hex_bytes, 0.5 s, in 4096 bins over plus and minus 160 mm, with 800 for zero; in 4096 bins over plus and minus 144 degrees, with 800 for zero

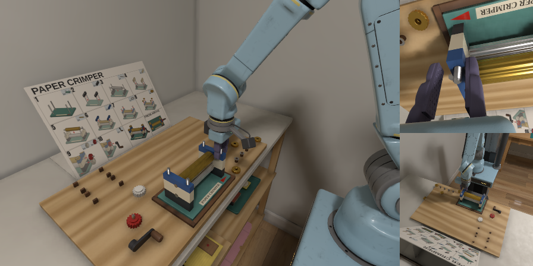R 60 362 482, 0 100 0, -59 0 -81, 28. Camera 1277, 1 52 85, 100 -2 0

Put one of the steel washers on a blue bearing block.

8018137068008008009C1
